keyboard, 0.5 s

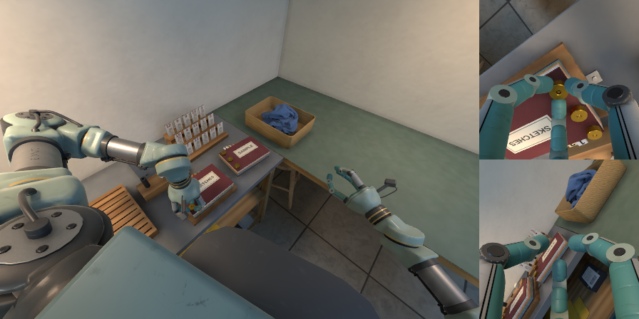R 332 505 383, -39 2 92, 10 99 2, 26, tips 0 -21 146, 18 10 146, -18 11 146. L -164 574 296, 0 100 0, -75 0 -66, 17, tips 0 16 147, 15 -7 147, -14 -9 146. Base. Head 28 48. Camera 646, 0 75 66, 100 0 0

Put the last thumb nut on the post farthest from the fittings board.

L> f1 q4 x14 thumb 1 5 2 index 5 -2 3 middle -5 -3 4
